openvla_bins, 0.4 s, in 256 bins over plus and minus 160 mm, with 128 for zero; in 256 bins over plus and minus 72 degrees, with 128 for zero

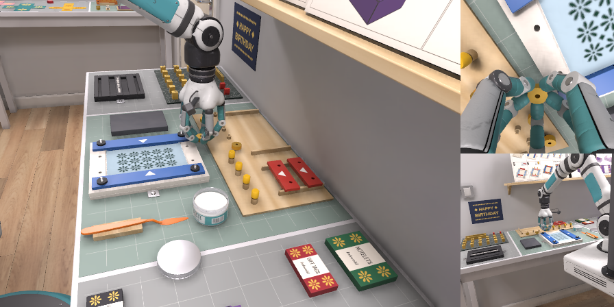R -73 -45 841, -6 84 55, -43 -52 74, 21, tips 0 -18 146, 17 -6 146, 11 15 145, -11 15 146, -17 -6 145. Base. Camera 462, 6 -84 -55

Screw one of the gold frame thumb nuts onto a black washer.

78 144 81 131 94 106 9 128 131 127 125 129 125 126 126 126 130 125 126 131 129 126 128 128 128
